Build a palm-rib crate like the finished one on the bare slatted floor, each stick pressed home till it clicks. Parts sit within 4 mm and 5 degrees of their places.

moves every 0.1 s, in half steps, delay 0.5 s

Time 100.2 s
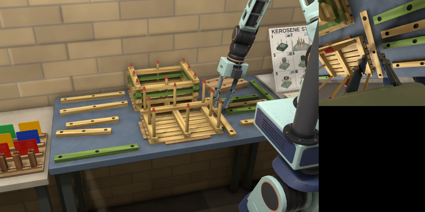C530 R556660532479598494595522522038e593511508

R498526500
R498532500
R500532500
R500530500
R500526500
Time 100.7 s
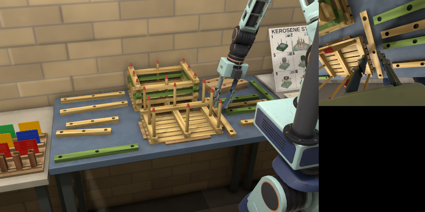C530 R556660532479598494595522522038e593511508

R500514500
hold
R500500500
hold
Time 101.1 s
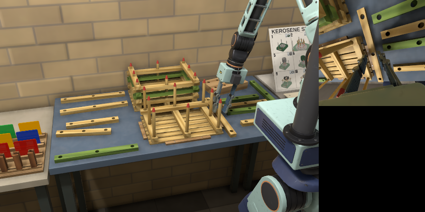C530 R556667532479598494595521522038e592516513

R500500500500500500462
hold
hold
hold
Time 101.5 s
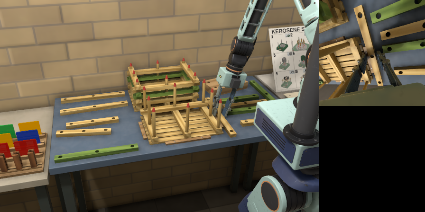C530 R556670532479598494595522522038e592519515

hold
hold
hold
hold
R498476500
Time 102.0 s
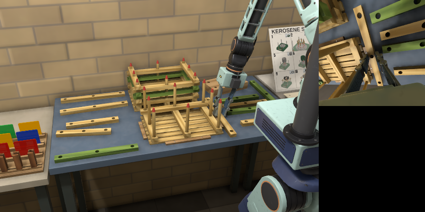C530 R556670532479598494595521522025e592519515

R498450500
R500422498
R502406500e501436422
R500398498500502500500e502436412
R495396495500506498500e508442411
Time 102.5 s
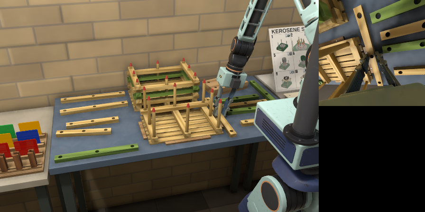C530 R556670532479598494595521522024e592519515

R490398489499514498500
R484402483498520500500
R477420478500528500500
R474438473500534500500
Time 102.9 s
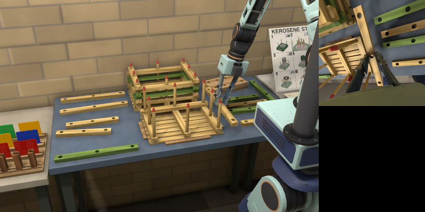C530 R556654533479598495595522522024e593508503

R470454470500536500500
R470468470500534500500
R470480472498534500500
R470486472498536501500
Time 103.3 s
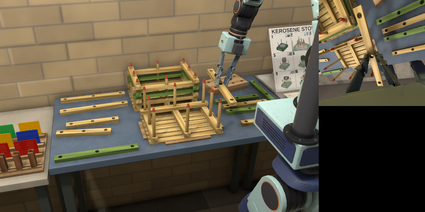C530 R554632530479598497597521513024e595496483

R470490472500536502500
R470494470500536500500
R470498470500536500500
R470502472500536502500
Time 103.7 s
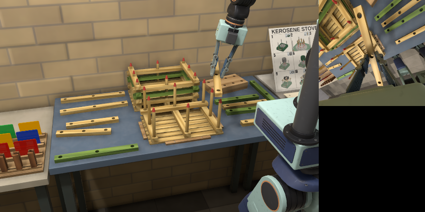C530 R548621524479598503597521487024e598491469

R470504470500536502500
R470506470498536501500
R470506470498536500500
R472506470500536500500
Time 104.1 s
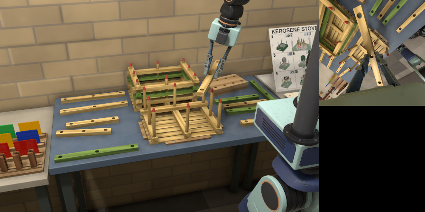C530 R541619517481598508590521462024e598490464

R470508470500536502500
R470508470500536502500
R470510470498538500500
R472514470500536500500
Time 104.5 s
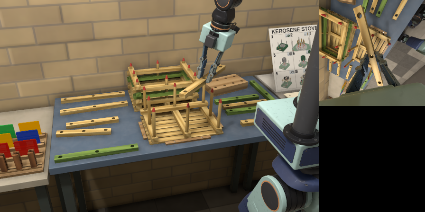C530 R535620511483598513576521439024e596490462

R472518470500536502500
R472520470500534502500
R475528475500530502500
R484532483500522500500
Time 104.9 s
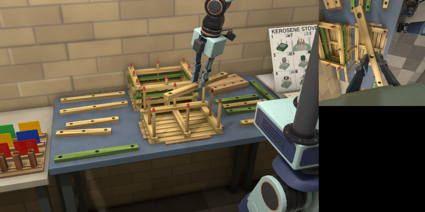C530 R528621504488598517557521420024e591491461

R492520492
hold
R500500498500500502500
hold
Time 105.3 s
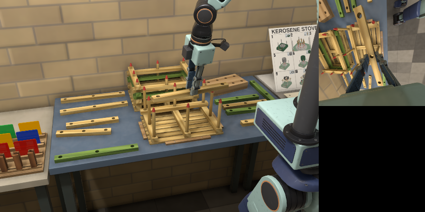C530 R522625498493598519533520408024e583493460

hold
R500498500
hold
hold
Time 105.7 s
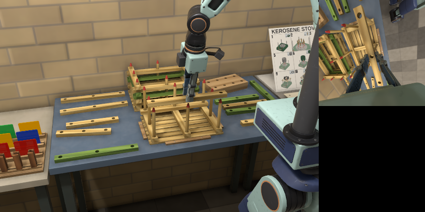C530 R520630496495598520524521405024e578495460

R501510502499502498500
R503522503
R502528500
R500530500
R500538498
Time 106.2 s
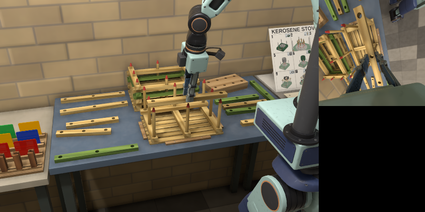C530 R520630496494598520523521405024e578495460

R500548498e456522493
R500558498e446528486
R499560498e444532486
R500560498e444536486
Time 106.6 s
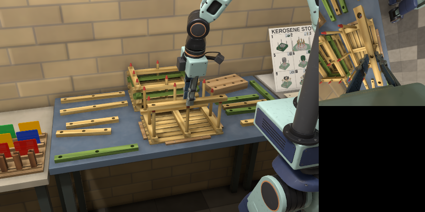C530 R520634496496598519523520405024e575497461

R500560498e445538490
R500556498e452536500
R502554500e456536501
R500544500e466532498
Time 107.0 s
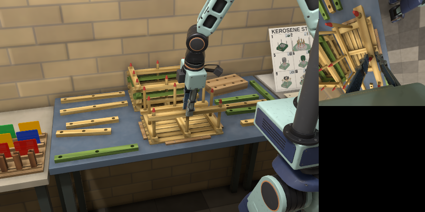C530 R520646496496598519523520405024e565501461

R500530500e475522492
R500514500e487512493
R500504500500500500500e497504497
hold
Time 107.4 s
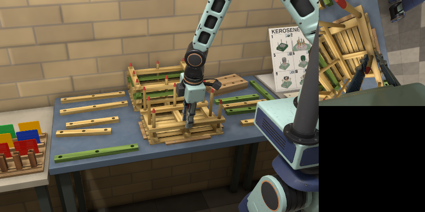C530 R520658496496598519523519405024e554509460

hold
R500500500500500500514
hold
hold
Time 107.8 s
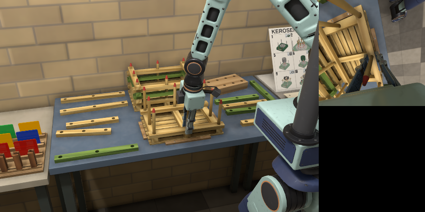C530 R520663496496598519523520405024e549513460

hold
R500496500
R500478500
R500452500
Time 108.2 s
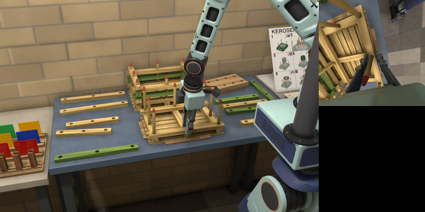C530 R520663496496598519523519405028e549513460

R505426503
R513410507
R527406515
R542410523499500498500
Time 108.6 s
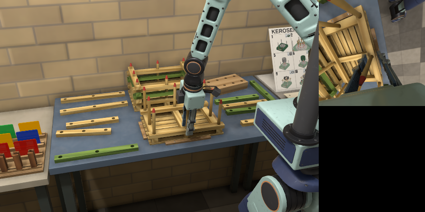C530 R520662496496598519523519405038e549513460

R560426532497500497500
R575444539494502499500
R586462542492502498500
R590478543493500496500
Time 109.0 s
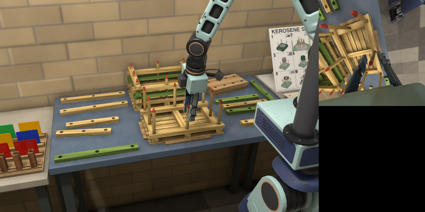C530 R522646497495598519523519405038e561504457

R593494542495500497500
R596504538495500497500
R596510535495500497500
R596514535495502497500
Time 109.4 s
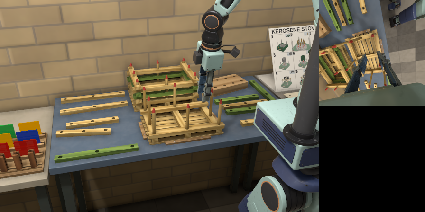C530 R536630504496599515522516404038e581494458

R595522532493502496500
R594528528493500496500
R595534526495500497500
R591542523494500499500
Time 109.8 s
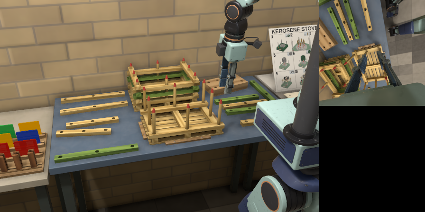C530 R557629512497599510523510403038e592491461

R586554519494500499500
R576562517497500497500
R561574511497500497500
R546582507
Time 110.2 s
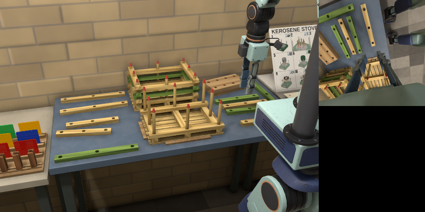C530 R578634518498600505522505403038e595492467

R526572504
R512552503
R502526500500500500500
hold
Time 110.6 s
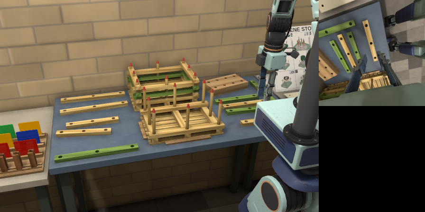C530 R596647522499600501521501402038e594496482

hold
hold
hold
R501512502
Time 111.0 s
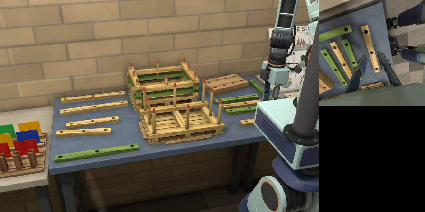C530 R601661523500600499522499402038e597505501

R501526502
R500532502502500500500
R500532500
R500530498
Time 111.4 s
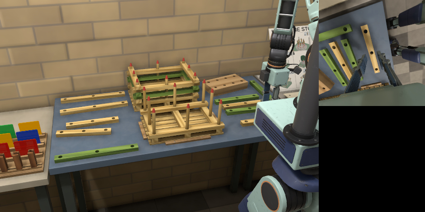C530 R601661523500600499522499402038e597506502

R498526500
R498516500
hold
hold
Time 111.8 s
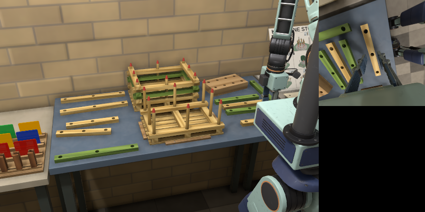C530 R601667523500600500521500402038e599509507

R500500500500500500462
hold
hold
hold
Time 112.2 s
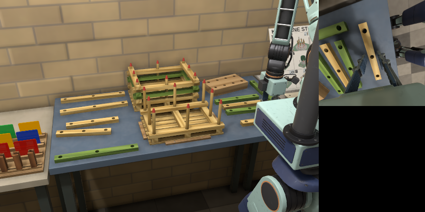C530 R601671523500600500522500402038e602514512

hold
hold
hold
hold
R500476500
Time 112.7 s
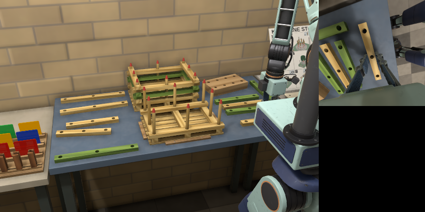C530 R601671523500600500522500402024e602514512

R500448500
R496424499
R490408498499496498500
R476402496499490498500e466442388
R458408494499484498500e488452394
